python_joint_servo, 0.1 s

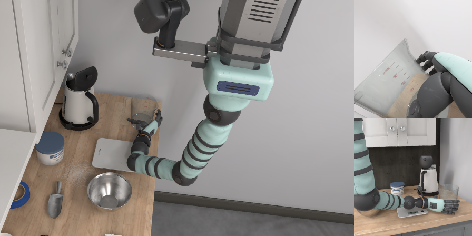R joints 32 3 67 64 1 102, 232 -461 66, 50 -85 -16, -86 -51 0, 96, tips 15 -26 117, 28 126 110, 5 120 116, -18 120 113, -43 115 94. Torso joints 532. Base. Camera 237 889 1351, -9 -73 -68, -99 -3 16
arm.servo_j([0.563, 0.058, 1.170, 1.113, 0.026, 1.782])
arm.gripper.move(0.096)
arm.move_thumb(0.015, -0.026, 0.117)
arm.move_index(0.028, 0.126, 0.110)
arm.move_middle(0.005, 0.120, 0.116)
arm.move_ring(-0.018, 0.120, 0.113)
arm.move_little(-0.043, 0.115, 0.094)
torso.move(0.532)
base.move(0.000, 0.000, 0.000)

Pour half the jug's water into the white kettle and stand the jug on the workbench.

arm.servo_j([0.551, 0.041, 1.195, 1.124, 0.018, 1.775])
arm.move_thumb(0.015, -0.033, 0.110)
arm.move_index(0.029, 0.131, 0.106)
arm.move_middle(0.005, 0.127, 0.111)
arm.move_ring(-0.019, 0.127, 0.107)
arm.move_little(-0.044, 0.120, 0.088)
